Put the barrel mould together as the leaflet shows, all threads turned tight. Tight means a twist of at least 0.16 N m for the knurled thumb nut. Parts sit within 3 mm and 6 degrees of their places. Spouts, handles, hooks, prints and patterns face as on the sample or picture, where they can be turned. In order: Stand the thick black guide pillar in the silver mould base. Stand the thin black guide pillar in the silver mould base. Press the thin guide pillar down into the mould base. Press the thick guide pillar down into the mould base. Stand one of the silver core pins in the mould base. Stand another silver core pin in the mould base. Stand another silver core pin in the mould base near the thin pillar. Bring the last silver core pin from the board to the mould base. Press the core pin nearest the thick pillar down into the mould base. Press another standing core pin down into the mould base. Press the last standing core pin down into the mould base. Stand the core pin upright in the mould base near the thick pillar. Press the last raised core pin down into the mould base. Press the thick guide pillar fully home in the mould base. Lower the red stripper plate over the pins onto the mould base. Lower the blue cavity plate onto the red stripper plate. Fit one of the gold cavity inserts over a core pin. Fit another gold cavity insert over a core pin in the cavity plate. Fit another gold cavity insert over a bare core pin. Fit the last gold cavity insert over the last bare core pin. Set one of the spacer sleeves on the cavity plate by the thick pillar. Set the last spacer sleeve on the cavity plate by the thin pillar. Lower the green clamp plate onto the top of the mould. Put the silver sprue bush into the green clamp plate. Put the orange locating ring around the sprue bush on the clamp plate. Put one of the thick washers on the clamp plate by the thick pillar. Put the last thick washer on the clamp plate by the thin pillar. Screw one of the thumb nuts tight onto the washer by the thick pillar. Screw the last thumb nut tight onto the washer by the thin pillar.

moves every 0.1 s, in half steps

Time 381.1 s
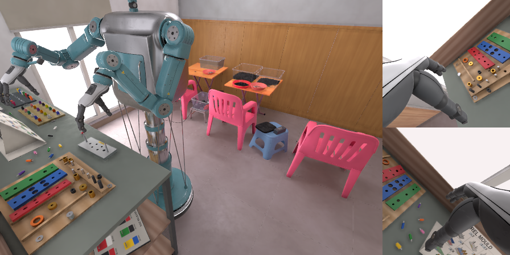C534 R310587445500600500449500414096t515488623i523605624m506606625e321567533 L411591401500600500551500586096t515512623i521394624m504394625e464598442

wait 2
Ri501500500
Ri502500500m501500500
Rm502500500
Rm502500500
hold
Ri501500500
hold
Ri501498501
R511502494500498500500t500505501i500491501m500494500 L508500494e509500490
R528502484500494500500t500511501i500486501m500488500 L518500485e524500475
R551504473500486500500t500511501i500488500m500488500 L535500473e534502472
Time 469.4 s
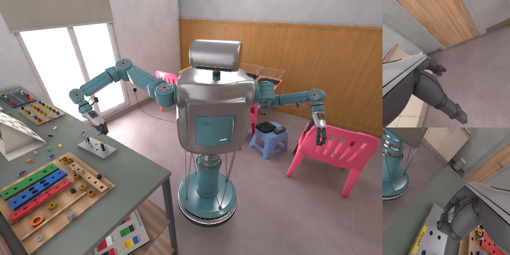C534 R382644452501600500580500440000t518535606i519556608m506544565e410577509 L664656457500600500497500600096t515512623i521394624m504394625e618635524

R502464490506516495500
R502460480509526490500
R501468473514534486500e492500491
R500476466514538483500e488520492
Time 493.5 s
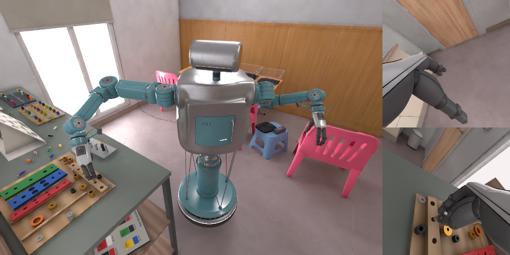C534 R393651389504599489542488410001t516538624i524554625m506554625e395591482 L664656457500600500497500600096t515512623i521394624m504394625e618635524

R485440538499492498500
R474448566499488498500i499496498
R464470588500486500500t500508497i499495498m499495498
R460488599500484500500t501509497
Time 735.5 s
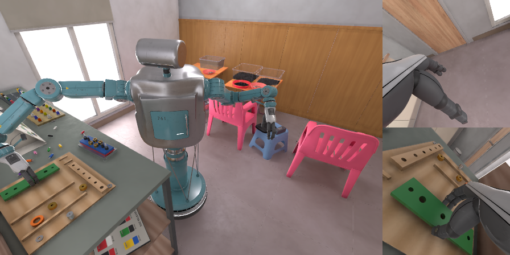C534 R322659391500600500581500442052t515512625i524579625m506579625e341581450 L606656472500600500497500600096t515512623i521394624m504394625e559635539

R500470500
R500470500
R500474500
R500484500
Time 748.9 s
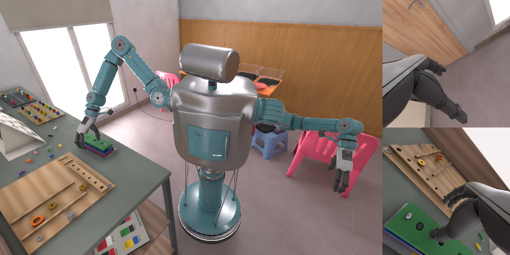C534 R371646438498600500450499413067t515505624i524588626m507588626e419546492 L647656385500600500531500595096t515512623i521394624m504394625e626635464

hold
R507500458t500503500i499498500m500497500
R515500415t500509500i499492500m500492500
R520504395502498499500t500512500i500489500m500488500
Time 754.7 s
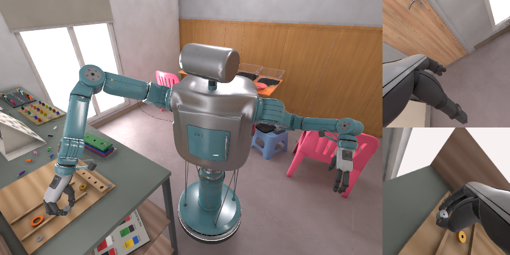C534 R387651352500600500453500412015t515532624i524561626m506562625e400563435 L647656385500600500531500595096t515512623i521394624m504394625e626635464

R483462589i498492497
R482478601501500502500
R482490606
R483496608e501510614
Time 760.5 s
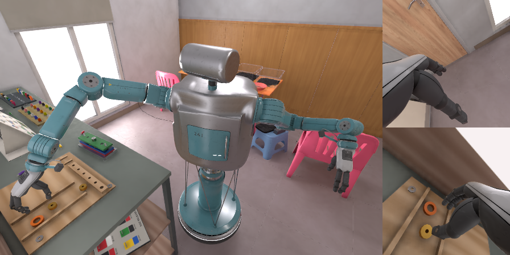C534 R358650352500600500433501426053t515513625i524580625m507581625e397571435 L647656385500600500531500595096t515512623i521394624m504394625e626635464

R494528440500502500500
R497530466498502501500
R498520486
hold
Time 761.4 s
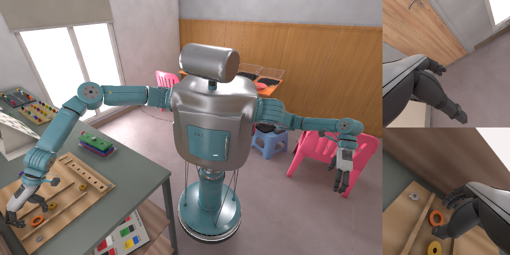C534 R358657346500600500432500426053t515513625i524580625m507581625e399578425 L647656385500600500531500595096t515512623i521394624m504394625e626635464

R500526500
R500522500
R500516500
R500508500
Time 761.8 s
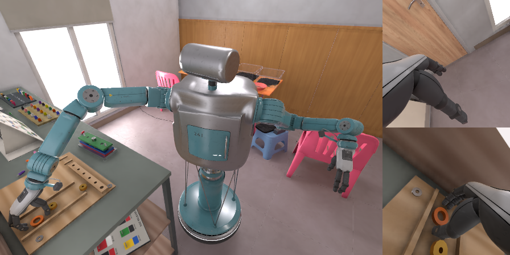C534 R357662346499600500432500427053t515513625i524580625m507581625e400580423 L647656385500600500531500595096t515512623i521394624m504394625e626635464

hold
hold
Rt500504500i500497500m500497500
Rt500506500i500495500m500495500
Ri500495500m500495500
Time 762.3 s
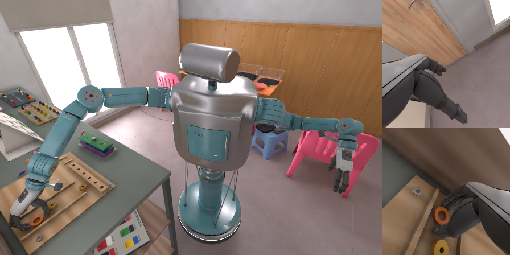C534 R357662346499600500432500427046t515516625i524577626m506577625e400580423 L647656385500600500531500595096t515512623i521394624m504394625e626635464

Rt500505500i500495500m500495500
Rt500504500i500495500m500495500
Rt500504500i500495500m500495500
Rt500505500i500495500m500495500
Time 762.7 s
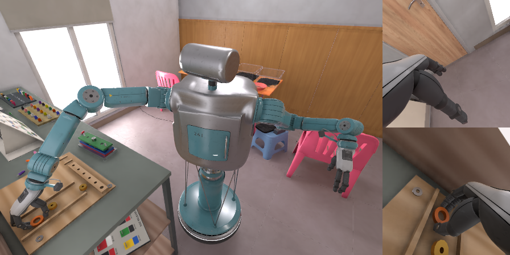C534 R357662346499600500432500427037t515520625i524572626m506572625e400580423 L647656385500600500531500595096t515512623i521394624m504394625e626635464

Rt500505500i500494500m500495500
Rt500501500i500497500m500499500
Rt501505499i499498499m500498499
Rt501511498i499497499m500497499
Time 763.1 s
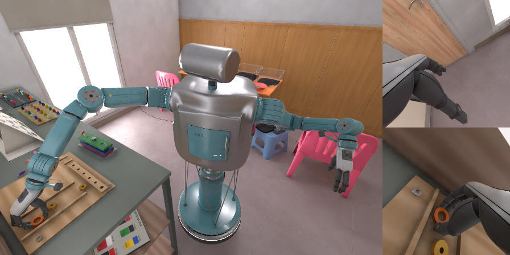C534 R357662346499600500432500427035t515520625i524570626m506570625e400580423 L647656385500600500531500595096t515512623i521394624m504394625e626635464

Rt501515497i499495499m500495498
Ri499494499
Rt501514497i499492498m500493498
hold
hold
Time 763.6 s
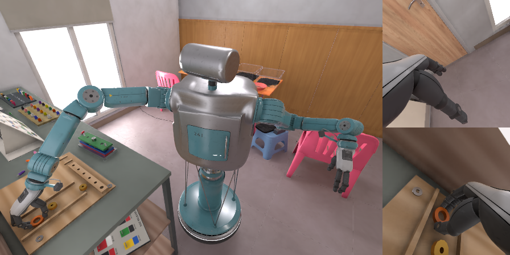C534 R357662346499600500432500427033t515522624i524569625m507570625e400580423 L647656385500600500531500595096t515512623i521394624m504394625e626635464

R500494500
R500484500
R501468502
R502454509500498500500
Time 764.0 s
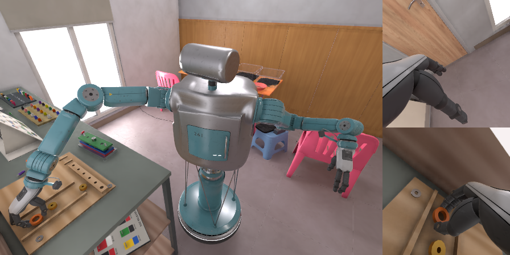C534 R358659346499600500432500427033t515522624i524569625m507570625e400578424 L647656385500600500531500595096t515512623i521394624m504394625e626635464

R503444534502496499500
R505446566502496499500
R509460592500494500500
R510476603500492500500
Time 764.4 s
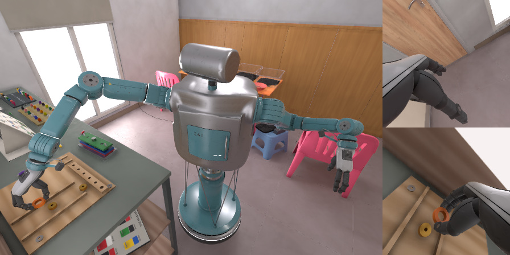C534 R358648359499600500434500425033t515522624i524569625m507570625e396570440 L647656385500600500531500595096t515512623i521394624m504394625e626635464

R512486602502492499500e484500618
R511492598502494499500e489516615
R513494591502494499500e499514605
R514494585502492499500e514484582
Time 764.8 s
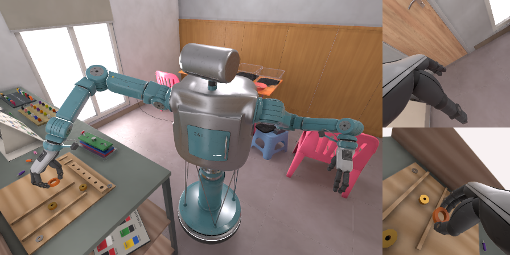C534 R361646379499600500438500421033t515522624i524569625m507570625e394572464 L647656385500600500531500595096t515512623i521394624m504394625e626635464

R512492586502492499500e525458565
R508490597502494499500e537442563
R510492609502494499500e545440564
R511490613500492500500
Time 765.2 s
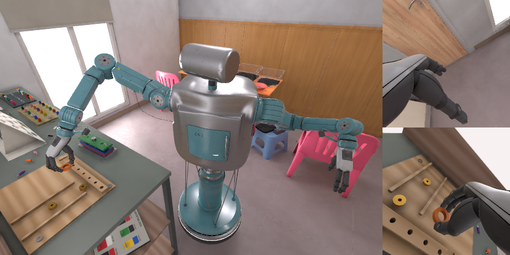C534 R363645396500600500442500418033t515522624i524569625m507570625e401561478 L647656385500600500531500595096t515512623i521394624m504394625e626635464

R511490613500492500500
R510490612503492500500
R510490612503492500500
R511490613502492499500
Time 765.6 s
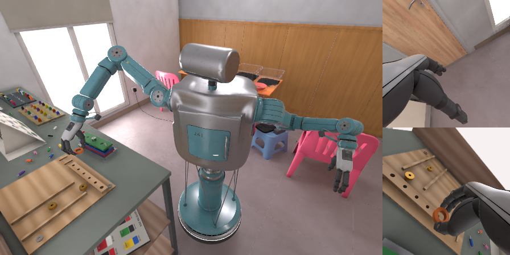C534 R365642420499600500447499415033t515522624i524569625m507570625e412558496 L647656385500600500531500595096t515512623i521394624m504394625e626635464

R512490612502494499500
R510494603502494499500
R511498592502494499500
R507508567502496499500
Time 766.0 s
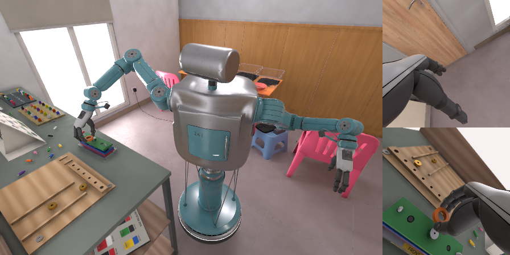C534 R368641445499600499452499412033t515522624i524569625m507570625e425566514 L647656385500600500531500595096t515512623i521394624m504394625e626635464

R503514544
R501512520502498499500
hold
hold
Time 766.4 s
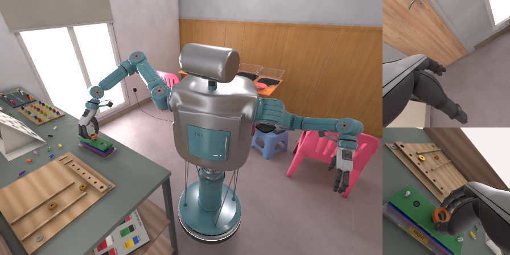C534 R369643450500600500453500412033t515522624i524569625m507570625e428570518 L647656385500600500531500595096t515512623i521394624m504394625e626635464

hold
R500502500501500502500
R500506500500500503500
R500510500
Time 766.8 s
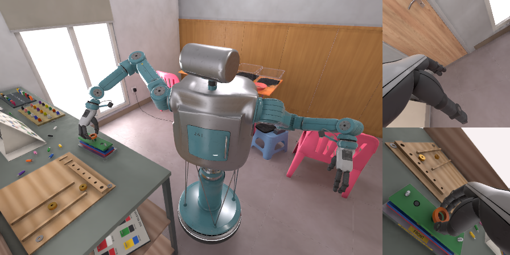C534 R369644450499600500453500412033t515522624i524569625m507570625e428569518 L647656385500600500531500595096t515512623i521394624m504394625e626635464

R500512500
R500516500
R500518500
R500518500
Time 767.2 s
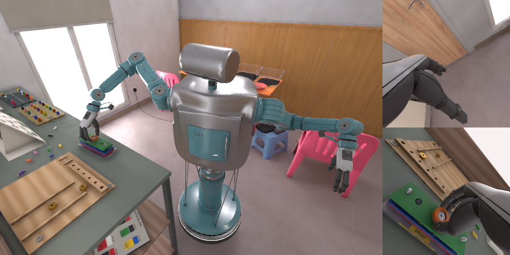C534 R369647450499600500453499412033t515522624i524569625m507570625e427570517 L647656385500600500531500595096t515512623i521394624m504394625e626635464

R500516500
R500510500
hold
hold
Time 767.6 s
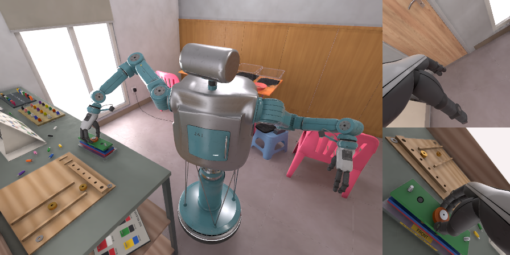C534 R369649450499600500453499412033t515522624i524569625m507570625e426571517 L647656385500600500531500595096t515512623i521394624m504394625e626635464

R500500500t500507499i500497499m500497499
R500498500t500499500i500499500m500499500
Ri500501500m500501500
R500498500t500499500i500502500m500502500
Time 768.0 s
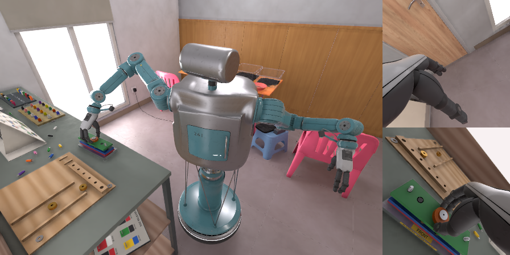C534 R369649450499600500453500412036t515520625i524570625m507570625e426571517 L647656385500600500531500595096t515512623i521394624m504394625e626635464

R500496500t500499500i500503500m500503500
R500494500t500498500i500503500m500503500
R500480497t500496500i500505500m500504500
R501466489t500498500
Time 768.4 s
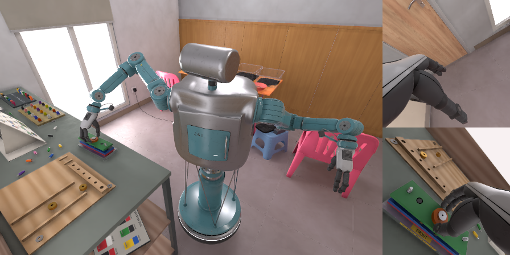C534 R369647450499600500453499412041t515518625i524574625m507574625e427570517 L647656385500600500531500595096t515512623i521394624m504394625e626635464

R501462463
R500464438
R499470418e462458448
R500476409502500499500e454462439
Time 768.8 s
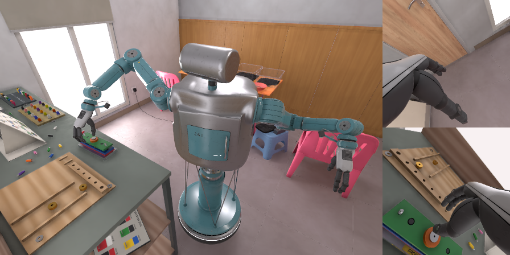C534 R369639439499600500453500412044t515517625i524577625m507576625e422563511 L647656385500600500531500595096t515512623i521394624m504394625e626635464

R501488411e454470439
R500496422e460480445
R498508444e469488456
R500516466
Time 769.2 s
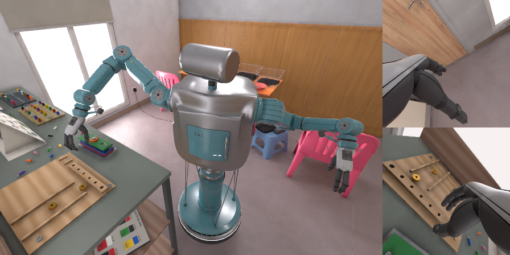C534 R369638423500600501453501412045t515517625i524577625m507576625e414559499 L647656385500600500531500595096t515512623i521394624m504394625e626635464

R500512484
R501504494
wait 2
Rt500499500i499502500
Rt500493501i498509502m499490495
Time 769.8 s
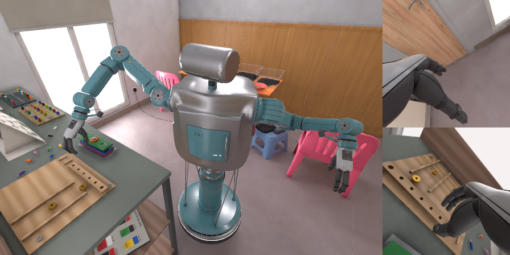C534 R369640420500600501453500412045t515517625i524577625m507576625e412558497 L647656385500600500531500595096t515512623i521394624m504394625e626635464

Rt500483501i495518501m498477480
Rt500475499i494521500m499470461
Rt501477498i494520497m500478456
Ri495512497
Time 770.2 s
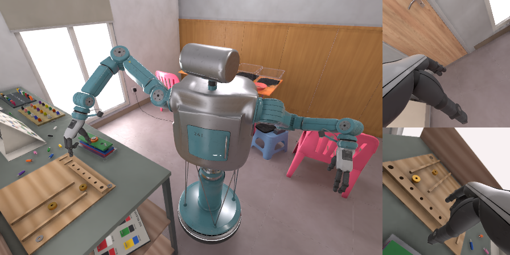C534 R369640420499600501453500412064t515494625i518600626m505546589e412558497 L647656385500600500531500595096t515512623i521394624m504394625e626635464

Ri497506498
Rm501499495
hold
R499496493t500507501i500495501
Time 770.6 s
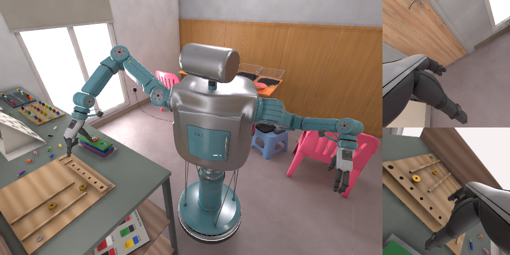C534 R369640420499600501453500412071t516488623i515605624m506543575e412558497 L647656385500600500531500595096t515512623i521394624m504394625e626635464

R501488479t500513501i500489501
R500492456t500515500i500488501
R499502430t500513494i500490499
R498514410t500513487i500490491
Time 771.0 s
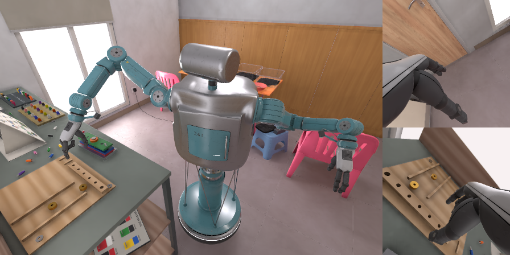C534 R369638414499600501453501412052t516502624i515593626m507543574e408558490 L647656385500600500531500595096t515512623i521394624m504394625e626635464

R501520401t500512484i500488484
R501522398t500510487i501489483e453534427
R501520398i501490489e454550432
R499520402t500503497i501497496e459558435
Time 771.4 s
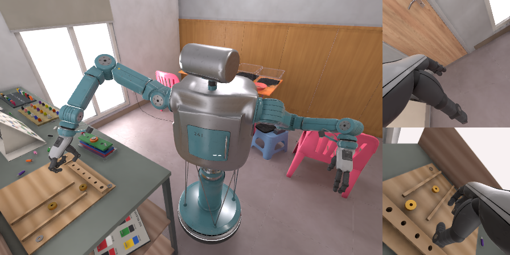C534 R369643390500600501453501412028t516517607i516577608m507543574e398565475 L647656385500600500531500595096t515512623i521394624m504394625e626635464

R498518410t500505499i500496499e469548435
R498518416t500502500i500499500e481522424
R498518413497500500500t500503499i500497499m500500498e494496409
R499518405t500502500i500498500m499500500
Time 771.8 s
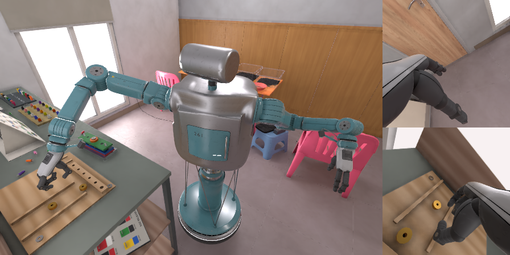C534 R369647372500600501453501412023t516520606i516574607m507543574e394571458 L647656385500600500531500595096t515512623i521394624m504394625e626635464

R501520398t500501500i500498500
R503522394t500499501i500499501m500500501
R503522394t500499500i500499500
R501522395t501500500
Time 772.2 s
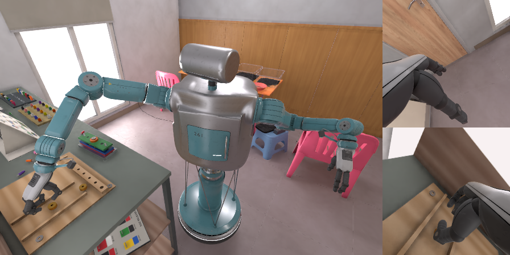C534 R369651353501600501453501412022t516521606i517572607m506543574e397572434 L647656385500600500531500595096t515512623i521394624m504394625e626635464

R502522402
R501524413
R502524436
R502526462
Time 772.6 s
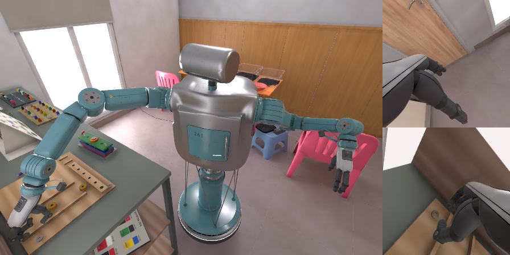C534 R369657333501600501453501412021t517521606i517572607m506543574e402582417 L647656385500600500531500595096t515512623i521394624m504394625e626635464

R500516482
hold
hold
R500500500
hold
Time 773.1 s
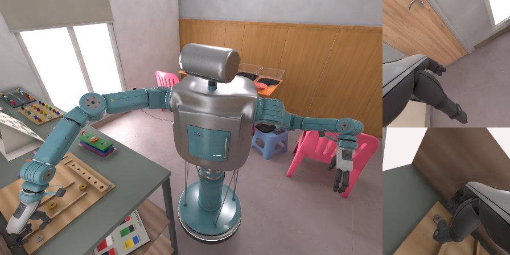C534 R369659330500600500453500412021t517521606i517572607m506543574e403585415 L647656385500600500531500595096t515512623i521394624m504394625e626635464

R500510503
R498522504
R497530503
R498530501
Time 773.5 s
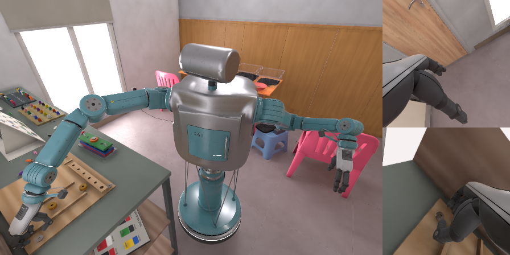C534 R369663331500600500453500412021t517521606i517572607m506543574e403587415 L647656385500600500531500595096t515512623i521394624m504394625e626635464

R502526499
R502520499e508504491
hold
hold
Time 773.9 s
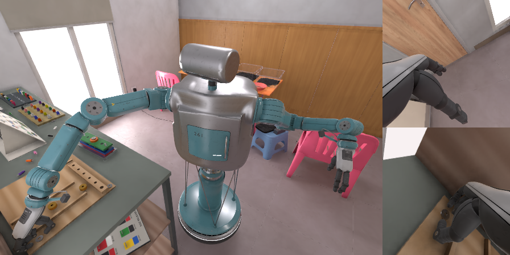C534 R369667331500600500453500412021t517521606i517571607m506543574e404588413 L647656385500600500531500595096t515512623i521394624m504394625e626635464

Ri500501501
hold
Rt500502500i500499501
Rt500505500i500496500
Ri500495500
Ri500495500
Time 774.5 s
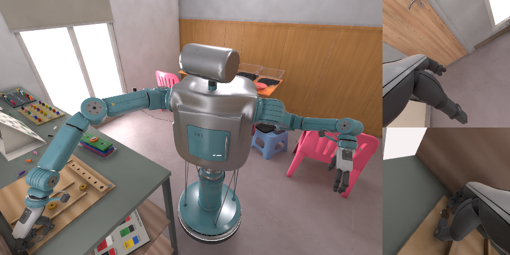C534 R369667331500600500453500412015t517525606i517568607m506543574e404588413 L647656385500600500531500595096t515512623i521394624m504394625e626635464

Rt500502500i500495500
R500502500t500502500i500496500
Ri501496500
Rt501503500i501496501
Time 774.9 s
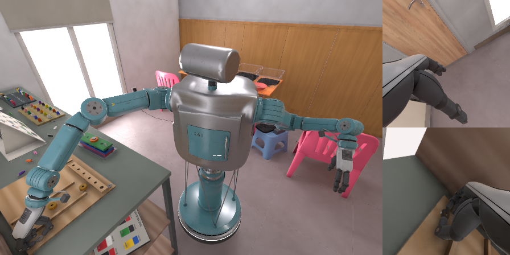C534 R369667331500600500453500412011t517528606i518563607m506543574e404589413 L647656385500600500531500595096t515512623i521394624m504394625e626635464

Rt501503500i501496501
Rt500504500i500496500
Rt500499500i499500500
R500504500500498500500t500502499i500498499m500500499
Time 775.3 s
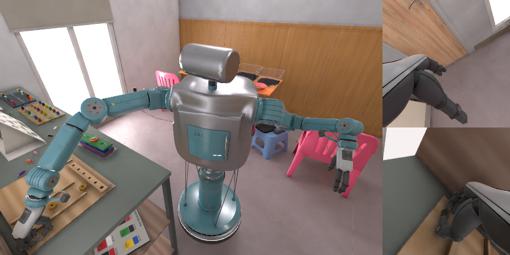C534 R369667331500600500453500412008t517529607i518561608m506543574e404588413 L647656385500600500531500595096t515512623i521394624m504394625e626635464

Rt501503498i501497498m500500497
Ri501496499
Rm500500497
Rm500500497
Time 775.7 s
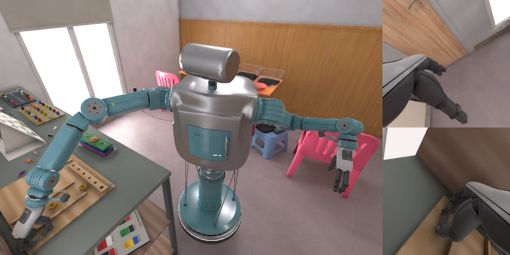C534 R369667331500600500454500411008t518530607i518562608m506543571e404589413 L647656385500600500531500595096t515512623i521394624m504394625e626635464

Rm500500497
R500502500
R500500500m500500497
R500496500
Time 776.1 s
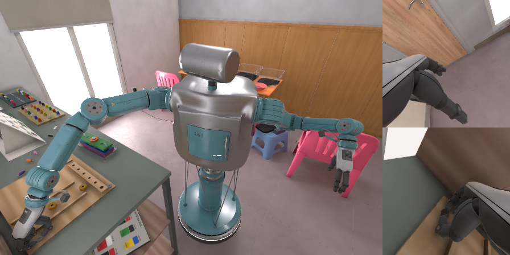C534 R369667331500600500454500411008t518530607i518562608m506543568e404589413 L647656385500600500531500595096t515512623i521394624m504394625e626635464

R500488500
R498480501t499502498m500501498
R498468501
R501454504500498500500
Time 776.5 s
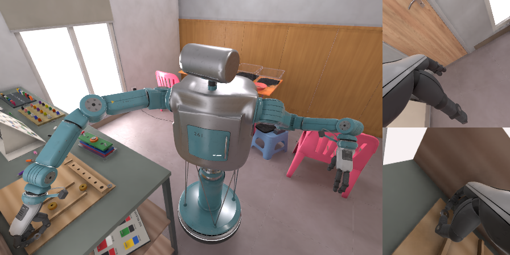C534 R369662331500600500454500411008t518530606i518562609m506544565e404586414 L647656385500600500531500595096t515512623i521394624m504394625e626635464

R505440519500492500500
R509432542500486500500
R512444571500484500500
R514464592500482500500
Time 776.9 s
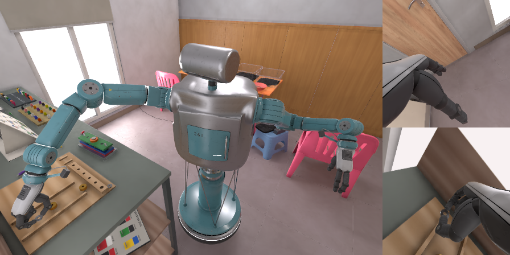C534 R371650342499600500463499407008t518530606i518562609m506544565e399576426 L647656385500600500531500595096t515512623i521394624m504394625e626635464

R518482602502480499500
R519492607502478499500e472498620
R520496608502478499500e477516623
R519498607502478499500
